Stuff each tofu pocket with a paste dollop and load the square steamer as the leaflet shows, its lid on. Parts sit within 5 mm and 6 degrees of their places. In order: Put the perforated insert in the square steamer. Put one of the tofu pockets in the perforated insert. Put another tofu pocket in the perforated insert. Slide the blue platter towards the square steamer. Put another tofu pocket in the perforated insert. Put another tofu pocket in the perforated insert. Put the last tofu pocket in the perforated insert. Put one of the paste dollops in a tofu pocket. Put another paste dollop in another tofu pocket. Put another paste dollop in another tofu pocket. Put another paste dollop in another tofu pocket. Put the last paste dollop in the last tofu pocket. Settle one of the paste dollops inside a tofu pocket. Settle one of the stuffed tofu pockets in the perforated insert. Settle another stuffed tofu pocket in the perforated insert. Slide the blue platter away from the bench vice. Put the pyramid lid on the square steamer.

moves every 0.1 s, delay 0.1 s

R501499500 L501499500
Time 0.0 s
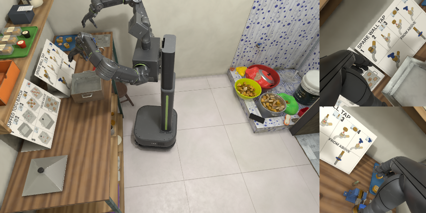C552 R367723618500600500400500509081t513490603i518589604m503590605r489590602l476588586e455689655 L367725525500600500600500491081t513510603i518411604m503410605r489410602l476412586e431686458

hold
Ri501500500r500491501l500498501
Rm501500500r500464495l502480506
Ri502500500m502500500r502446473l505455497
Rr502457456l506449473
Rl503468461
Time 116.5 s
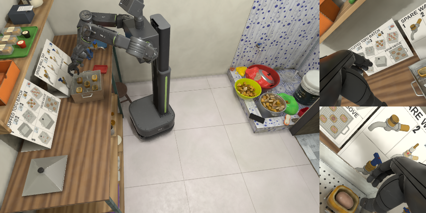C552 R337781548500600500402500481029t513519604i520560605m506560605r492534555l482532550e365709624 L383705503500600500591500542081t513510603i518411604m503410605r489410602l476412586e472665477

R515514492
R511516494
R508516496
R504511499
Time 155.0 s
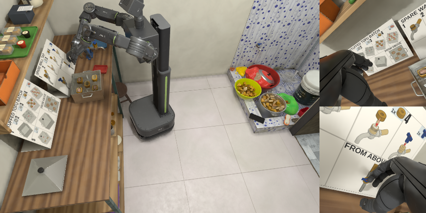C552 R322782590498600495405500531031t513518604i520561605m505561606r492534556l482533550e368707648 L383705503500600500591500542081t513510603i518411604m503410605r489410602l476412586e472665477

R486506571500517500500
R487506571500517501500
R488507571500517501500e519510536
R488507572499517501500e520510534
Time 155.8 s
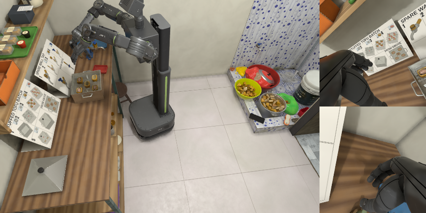C552 R313787637496600493423501564031t513518604i520561605m505561606r492534556l482533550e381714674 L383705503500600500591500542081t513510603i518411604m503410605r489410602l476412586e472665477

R492510571500517501500e517511519
R493511571500517502500
R494511571500516502500
R494512571500516502500
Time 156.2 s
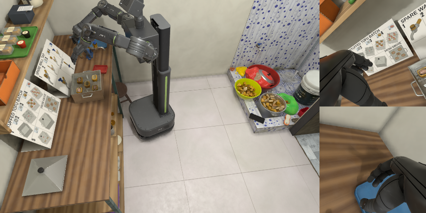C552 R309791661493600494437501577031t513518604i520561605m505561606r492534556l482533550e387718681 L383705503500600500591500542081t513510603i518411604m503410605r489410602l476412586e472665477

R495513570500516501500
R495513570500516501500
R496514570500516501500
R497513569500516502500
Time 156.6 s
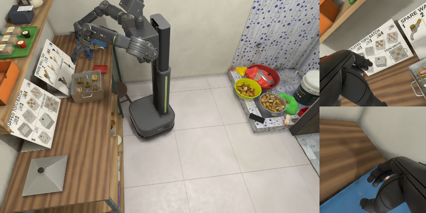C552 R307795684492599494452501588031t513518604i520561605m505561606r492534556l482533550e390720684 L383705503500600500591500542081t513510603i518411604m503410605r489410602l476412586e472665477

R498513566500516502500
R498512560501514502500
R499510548501511502500
R499508536501508501500
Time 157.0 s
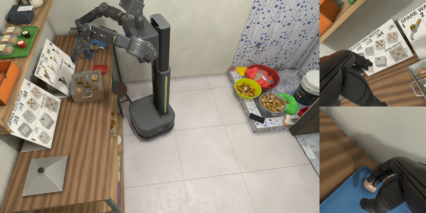C552 R306800706489599496468501595031t513518604i520561605m505561606r492534556l482533550e388723682 L383705503500600500591500542081t513510603i518411604m503410605r489410602l476412586e472665477

R500504520500505501500
R500501509
hold
hold
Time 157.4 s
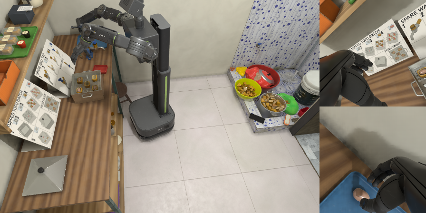C552 R306802714488599496473501596031t513518604i520561605m505561606r492534556l482533550e386726679 L383705503500600500591500542081t513510603i518411604m503410605r489410602l476412586e472665477

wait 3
R502499498
R502499497
hold
hold
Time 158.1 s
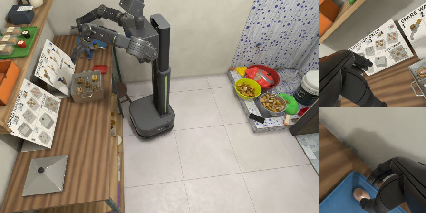C552 R306802713488599496473500596031t513518604i520561605m505561606r492534556l482533550e386726679 L383705503500600500591500542081t513510603i518411604m503410605r489410602l476412586e472665477

hold
R501506500501499500500
R501513501501498500500
R501518500501497500500
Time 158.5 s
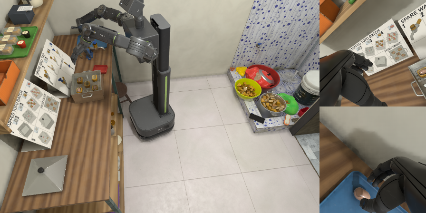C552 R306803713488599497473500596031t513518604i520561605m505561606r492534556l482533550e386726679 L383705503500600500591500542081t513510603i518411604m503410605r489410602l476412586e472665477

R501517500
R501511500
hold
R502501499
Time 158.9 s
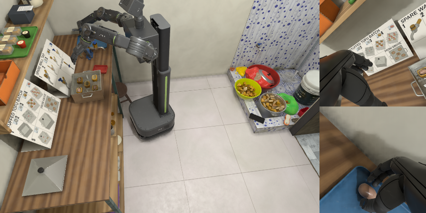C552 R306809714488599497471500596031t513518604i520561605m505561606r492534556l482533550e384730677 L383705503500600500591500542081t513510603i518411604m503410605r489410602l476412586e472665477

R502499499t500502500i500498500m500497500
Rt500504500i500496500m500494500
Rt500504500i500496500
Rt500504500i500495500m500494500
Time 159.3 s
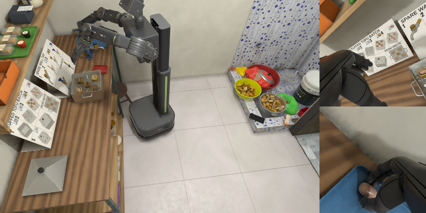C552 R306809713488599497471500596025t513520604i520558605m505557606r492534556l482533550e384730677 L383705503500600500591500542081t513510603i518411604m503410605r489410602l476412586e472665477

Rt500504500i500495500m500494499
Ri500495500m500494499
Rt500499500i500495500m500500499
Rt500501500i500499500m500499500
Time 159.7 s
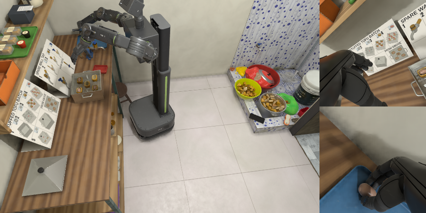C552 R306809713488599497471499596018t513522605i520553605m505552606r492534556l482533550e384730677 L383705503500600500591500542081t513510603i518411604m503410605r489410602l476412586e472665477

Rt500505499m500498499r500500499
Rt500506499r500500498l501500498
R502498499i500499499m500497499r500500497
R502491495500499500500i500498499
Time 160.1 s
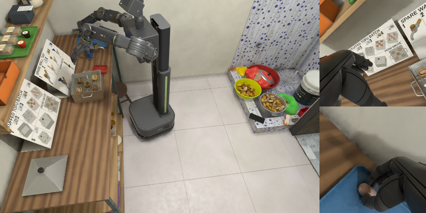C552 R306809713488599497471500596018t513523604i520553606m505552605r492534554l482533549e384730677 L383705503500600500591500542081t513510603i518411604m503410605r489410602l476412586e472665477

R504483488500497500500l500500499
R506475475500494500500r500501499
R510470463500491500500
R512467450500488500500
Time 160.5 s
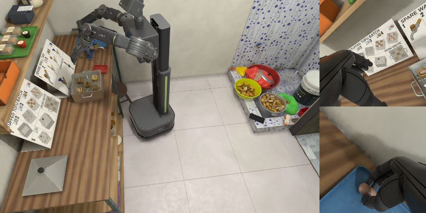C552 R307804709489599497467499594017t513523604i520553605m505552605r492534552l482533547e387727680 L383705503500600500591500542081t513510603i518411604m503410605r489410602l476412586e472665477

R514466442499486501500
R514467437499484501500
R515468436499484500500
R515469435500483499500
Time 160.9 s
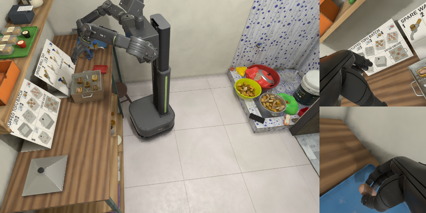C552 R311793690489599495452499588017t513523604i520552605m505551605r492534552l482533547e395722688 L383705503500600500591500542081t513510603i518411604m503410605r489410602l476412586e472665477

R515470434500483499500
R516472434499483500500
R517474433499483500500
R519477433499483499500
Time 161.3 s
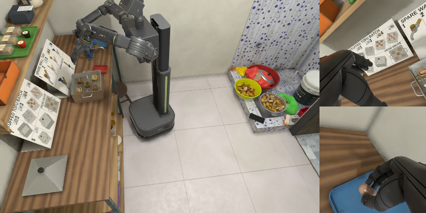C552 R315784669490599493437499578016t513523604i520552605m505551605r492534552l482533547e399721690 L383705503500600500591500542081t513510603i518411604m503410605r489410602l476412586e472665477

R521480432500483499500e490494494
R523483431499483499500e488492492 Le499499499
R526486431499482499500
R527489432499482499500
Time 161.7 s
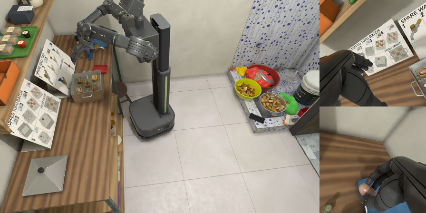C552 R322777646491599491423499564016t513523604i520552605m505551605r492534552l482533547e397719689 L383705503500600500591500542081t513510603i518411604m503410605r489410602l476412586e472665477

R529491433500482499500
R530494433500482500500e478493480
R531496433500482500500e475491477
R532497433499482499500
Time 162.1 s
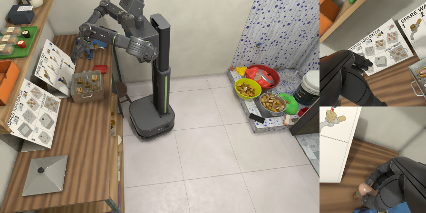C552 R331775624493599490412499547016t513523604i520552605m505551605r492534552l482533547e391718685 L383705503500600500591500542081t513510603i518411604m503410605r489410602l476412586e472665477

R533498433499482499500
R534500434499482499500e470489463
R535502434499482499500e469484457
R536503435500482499500e469475450
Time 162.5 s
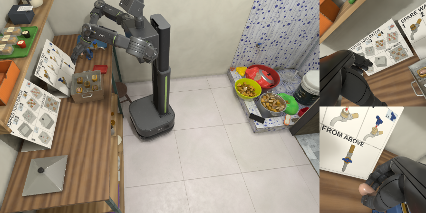C552 R341774602496599489404499529016t513523604i520552605m505551605r492534552l482533547e382715675 L383705503500600500591500542081t513510603i518411604m503410605r489410602l476412586e472665477

R536504436500482499500t501504499r499500499e471473444
R536505437500482500500e475471438
R536506438500482500500e478478438
R537507438500482500500e483480433
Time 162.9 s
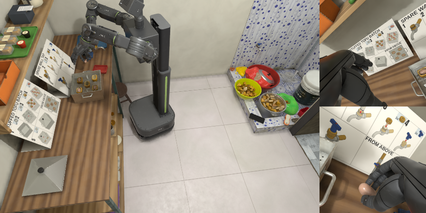C552 R352776581498599488400499509016t513523604i520552605m505551605r491534552l482533547e372706657 L383705503500600500591500542081t513510603i518411604m503410605r489410602l476412586e472665477

R537507439499483499500e488484432
R536508442499484499500e492491436
R533507447499485499500e495499444
R528506457499487500500e497504456
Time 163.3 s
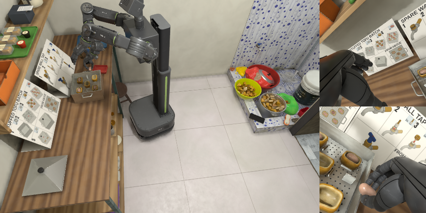C552 R364779561501599488401500489016t513523604i520552605m505551605r491534551l482533547e367700635 L383705502500600500591500542081t513510603i518411604m503410605r489410602l476412586e472665477

R521504468499490500500
R513503482
R506501492
hold
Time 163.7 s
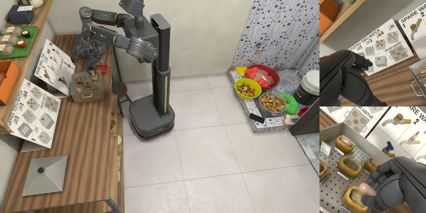C552 R370780550502599488402500479016t513523604i520552605m505551605r491534551l482533547e366701622 L383705502500600500591500542081t513510603i518411604m503410605r489410602l476412586e472665477

hold
hold
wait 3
R500500502
hold
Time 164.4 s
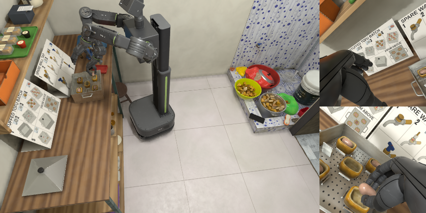C552 R370780550502599488402500479016t513523604i520552605m505551605r491534551l482533547e366702622 L383705502500600500591500542081t513510603i518411604m503410605r489410602l476412586e472665477

hold
hold
hold
R501507502500499500500
R500515503500497500500
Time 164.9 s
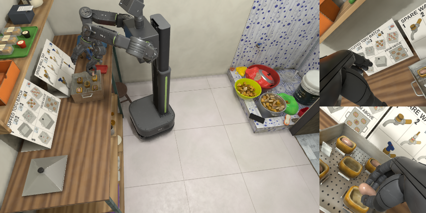C552 R370781550502599488402500479016t513523604i520552605m505551605r491534551l482533547e366702622 L383705502500600500591500542081t513510603i518411604m503410605r489410602l476412586e472665477

R500520503
R500518502t499503499
R501512501t500501500i500499500m500499500
Rt500499500i500501500m500501500
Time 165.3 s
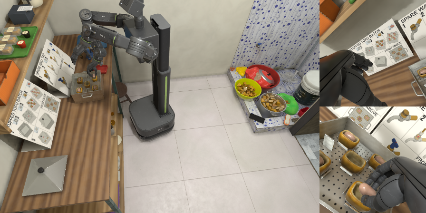C552 R370787551503599488403500476016t513523604i520552605m505551605r491534551l482533547e365706622 L383705502500600500591500542081t513510603i518411604m503410605r489410602l476412586e472665477

Rt500499500i500502500m500502500
Rt500498500i500503500m500502500
Rt500497500i500503500m500503500
Rt500496500i500505500m500506500r500500501
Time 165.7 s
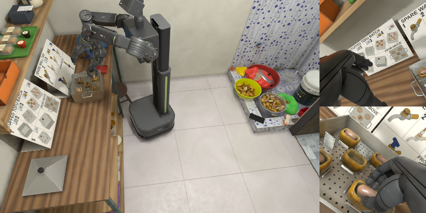C552 R370788551503599488403500476020t513521604i520555605m505554605r491534551l482533547e365707622 L383705502500600500591500542081t513510603i518411604m503410605r489410602l476412586e472665477

Rt500498500m500506500r500500502l500500501
Ri500503500r500499502
Rr500500502l500500501
R500498501i500501500r500500502l500500501
R499494501l500500501
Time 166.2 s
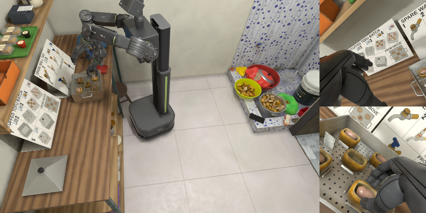C552 R370788551503599488403500476028t513519604i520559605m505560605r491534554l482533548e365707622 L383705502500600500591500542081t513510603i518411604m503410605r489410602l476412586e472665477

R498488502l501500501e502489503
R494483505l501500501
R490481507
R487484509
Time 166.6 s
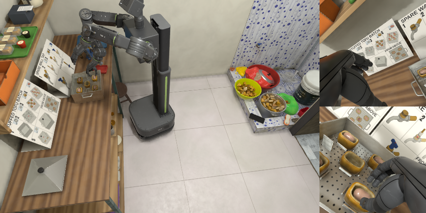C552 R369785551503599488403500476029t513519604i520560605m505560605r491534555l482533549e365704623 L383705502500600500591500542081t513510603i518411604m503410605r489410602l476412586e472665477

R487488509
R491493507
hold
hold
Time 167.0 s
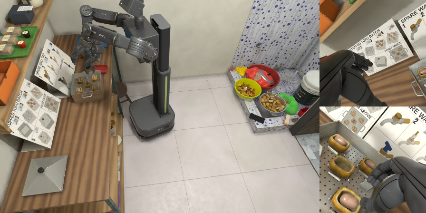C552 R365780554503599488403500476029t513519604i520560605m505560605r491534555l482533550e366701629 L383705503500600500591500542081t513510603i518411604m503410605r489410602l476412586e472665477

hold
R498498510501502500500
R494496521501503500500t500499500i500501500m500501500
R488494537501506500500e505495535
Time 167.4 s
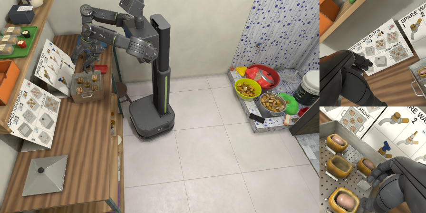C552 R364780555503599488403500477029t513519604i520560605m505560605r491534555l482533550e366701629 L383705502500600500591500542081t513510603i518411604m503410605r489410602l476412586e472665477

R484492550500508501500e509495547
R481491560501511501500e513496557
R480490565501512501500e518499564
R479490568501513501500e524503567
